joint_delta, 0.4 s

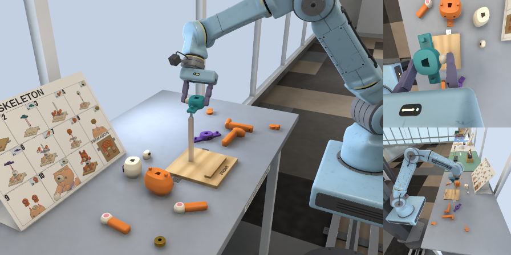R joints -39 33 -31 90 31 82 49, 557 274 224, -6 55 -83, 99 11 0, 57. Torso joints 466. Camera 103 1110 599, 41 -80 -44, -89 -46 0

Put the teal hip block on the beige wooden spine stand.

R518519494501549473514491
